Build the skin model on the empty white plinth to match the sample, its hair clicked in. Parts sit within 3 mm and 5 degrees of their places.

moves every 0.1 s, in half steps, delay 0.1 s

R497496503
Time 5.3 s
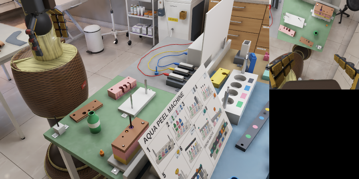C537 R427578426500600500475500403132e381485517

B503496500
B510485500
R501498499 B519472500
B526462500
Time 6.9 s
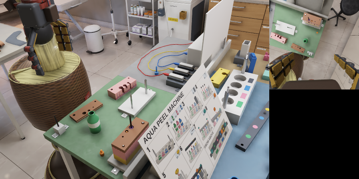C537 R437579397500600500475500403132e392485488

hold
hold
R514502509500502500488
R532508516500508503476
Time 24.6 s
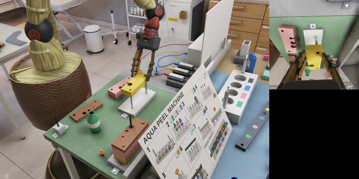C537 R501639465474586457583498445055e444506501

R497508500
R497508500
R499508499
R499508499
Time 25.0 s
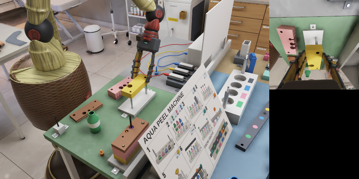C537 R501641465473586457583498445055e445507500

R496508498
R496508498
R496508498
R499508499
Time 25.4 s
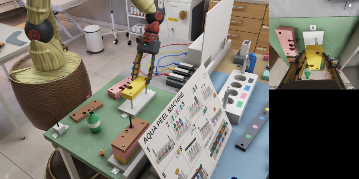C537 R501644465474586457583498445055e446508500

R499506499
R499506499
R499506499
R497508500
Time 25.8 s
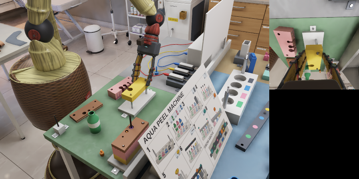C537 R501646465473586457583498445055e448509500

R497508500
R497508497
R497508497
R496508498
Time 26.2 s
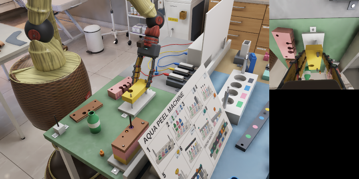C537 R501648465474586457583498445055e449510500

R497508500
R497508500
R499508499
R497508497
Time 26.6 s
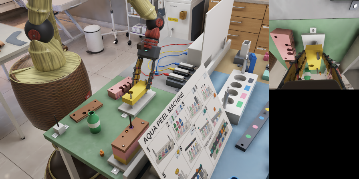C537 R501651465473586457583498445055e450512500

R497508497
R497506500
R497506500
R499508499
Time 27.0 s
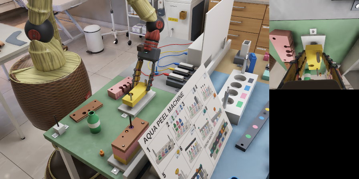C537 R501653465473586457583498445055e452513500

R497508497
R496508498
R497508500
R499508499
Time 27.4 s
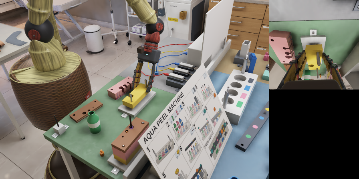C537 R501655465474586457583498445055e453514500

R499508499
R497506497
R497506500
R497506500
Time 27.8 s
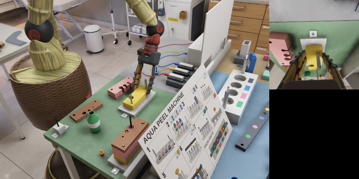C537 R501658465474586457583498445055e454516500

hold
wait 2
R497498497500500500510
R497498497500500500509
hold
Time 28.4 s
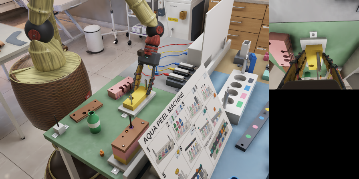C537 R501659465473586457583498445055e455516500

hold
hold
hold
hold
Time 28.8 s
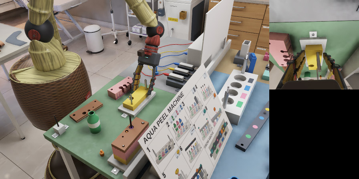C537 R501659465473586457583498445065e455516500

hold
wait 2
R497480500
R497464500500500500485
R499454499
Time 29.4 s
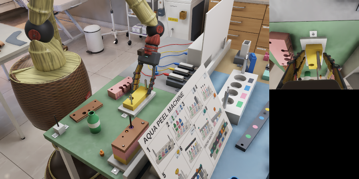C537 R501657465473586457583498445065e454516500

R499452501501502501471
R505438509
R514424520503500500462
R525428537507500496500
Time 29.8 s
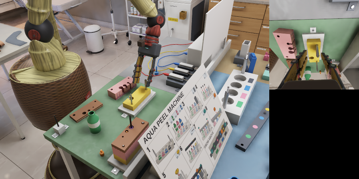C537 R502646467473586458583499444047e450511500

R533444555512500492500
R545468573519502488500
R553486588524502485500
R554506595530502482500
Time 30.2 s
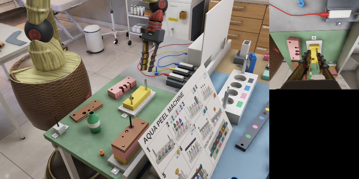C537 R510636480479592466583499444021e444505504

R549518597530502479500
R540528597532502478500
R533534598530502479500
R529534594527502482500
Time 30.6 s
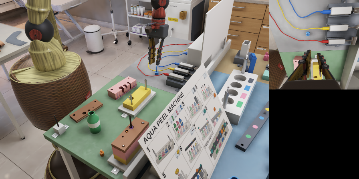C537 R520641500491599486582499443021e444505507

R523530585522500485500
R518522563516500490500
R509514541511500495500
R504506518
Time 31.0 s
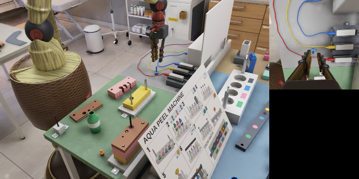C537 R524646515499600498582500443021e446507510

hold
hold
hold
R492502491
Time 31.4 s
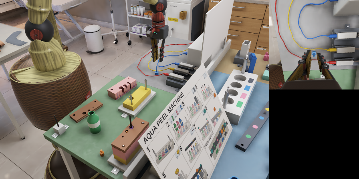C537 R525647518500600501582501443021e447508510

R485508484499500499500
R479516475
R477522475
R483528483
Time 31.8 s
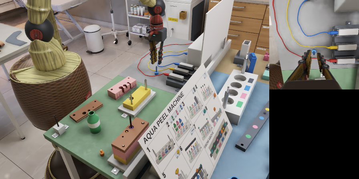C537 R522650514500600500582500443021e446508509

R493530493
R497536497
R497540500
R496532498
